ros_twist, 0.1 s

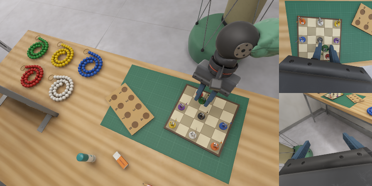R 654 -39 144, -12 85 -52, 98 20 9, 110. L 676 705 82, 37 21 -90, 48 -88 -1, 24. Camera 847 858 607, 2 -45 -89, -92 34 -19

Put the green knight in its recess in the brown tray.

right_twist: {linear: {x: -0.001, y: -0.004, z: 0.000}, angular: {x: 0.00, y: 0.00, z: 0.00}}
right_gripper: {position: 0.110}
left_twist: {linear: {x: 0.116, y: -0.025, z: 0.001}, angular: {x: 0.00, y: 0.00, z: 0.00}}
left_gripper: {position: 0.022}
